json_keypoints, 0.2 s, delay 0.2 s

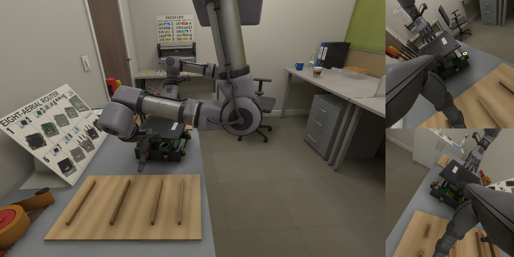R 256 -204 955, -8 0 -100, -2 100 0, 96, tips 16 -38 107, 29 132 104, 5 134 106, -19 133 102, -45 125 81. L 239 178 954, -8 -1 -100, -7 100 -1, 96, tips 15 37 107, 29 -132 104, 5 -134 105, -19 -133 101, -45 -125 82. Base. Camera -40 703 1366, 20 -86 -47, -98 -21 -3
{"right": {"points": [265.4, -204.1, 1074.8, 257.0, -262.1, 955.0, 254.5, -146.1, 955.3], "thumb": [15.5, -37.7, 106.7], "index": [29.0, 132.0, 104.1], "middle": [5.0, 133.5, 106.0], "ring": [-18.9, 132.7, 101.7], "little": [-45.0, 125.3, 81.4]}, "left": {"points": [248.6, 178.9, 1073.3, 234.9, 235.4, 953.4, 242.6, 119.7, 954.1], "thumb": [14.9, 37.4, 106.9], "index": [29.0, -132.2, 104.0], "middle": [5.0, -133.9, 105.5], "ring": [-19.0, -133.0, 101.4], "little": [-45.0, -125.1, 81.6]}, "base": [0.0, 0.0, 0.000]}

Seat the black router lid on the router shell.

{"right": {"points": [266.5, -199.0, 1044.7, 259.0, -257.1, 925.0, 254.6, -141.1, 925.3], "thumb": [15.7, -37.3, 106.9], "index": [29.1, 132.7, 103.8], "middle": [5.0, 152.2, 90.0], "ring": [-19.1, 133.2, 101.7], "little": [-44.7, 125.6, 81.4]}, "left": {"points": [251.3, 169.6, 1045.9, 236.8, 227.6, 926.8, 243.5, 111.8, 926.0], "thumb": [15.0, 37.5, 106.8], "index": [29.1, -132.3, 104.0], "middle": [5.0, -152.8, 89.2], "ring": [-19.1, -133.1, 101.3], "little": [-45.3, -125.2, 81.6]}, "base": [0.0, 0.1, 0.000]}
